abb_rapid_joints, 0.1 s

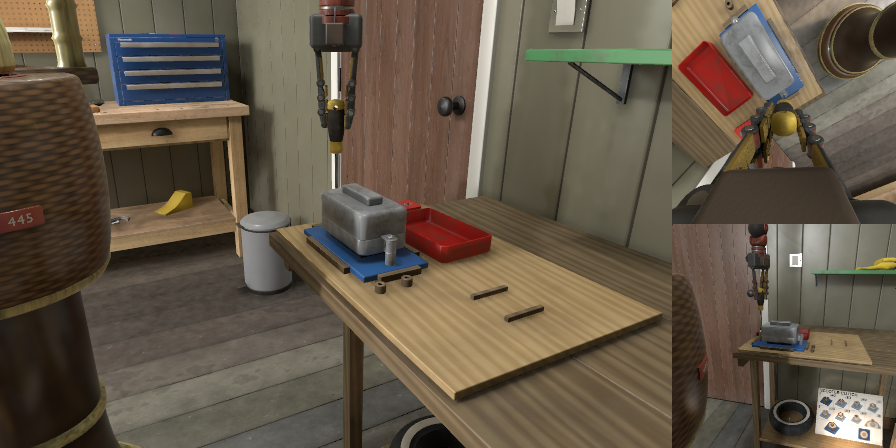R joints -60 24 32 84 0 40 112, 326 523 251, 0 -1 -100, -79 -62 1, 31. Torso joints 397. Base. Camera 956 -169 377, -63 69 -34, 74 67 0
MoveAbsJ [-60.4,23.9,32.3,84.0,0.1,40.0,112.2], vmax, fine, tool0;
g_MoveTo 30.6;
Set_torso [396.5];
Set_base [0.0,0.0,0.0];

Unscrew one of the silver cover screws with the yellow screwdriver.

MoveAbsJ [-60.3,24.1,32.5,83.9,0.3,39.3,82.3], vmax, fine, tool0;
g_MoveTo 21.4;
Set_base [0.2,-0.1,0.0];
